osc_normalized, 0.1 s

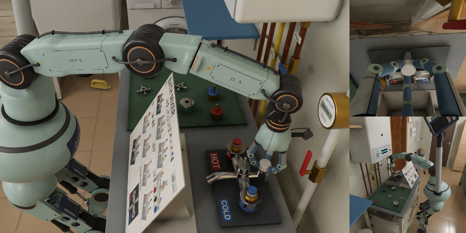R 647 -205 98, -1 0 -100, -54 -84 0, 28, tips 0 -21 147, 19 11 146, -21 11 147. Base. Camera 349 -807 827, 4 75 -66, 100 -6 0

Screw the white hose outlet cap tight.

[0.000, 0.000, 0.000, 0.000, 0.000, 0.000, 0.81, 0.000, -0.031, 0.013, 0.038, 0.013, 0.019, -0.044, 0.019, 0.019, 0.000, 0.000, 0.000]
